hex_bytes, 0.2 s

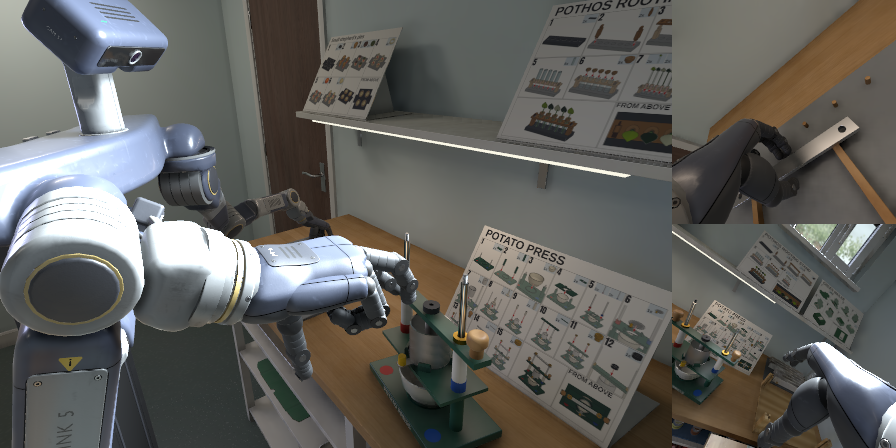R 2 235 331, 35 90 26, 81 -43 39, 96, tips 15 -12 123, 24 105 124, 7 106 126, -10 40 66, -21 39 60. L -90 646 1419, 0 100 0, -84 0 -55, 34, tips 15 -23 124, 24 -72 125, 6 -71 126, -10 -40 66, -22 -39 59. Base. Camera 675, -2 37 93, 100 6 0

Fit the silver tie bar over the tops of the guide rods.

800800800800800800003800800800800800800800800800800800800800800800800800800800800800D717FE7627FF8008957FC80089C7FF800800800800800800800800800
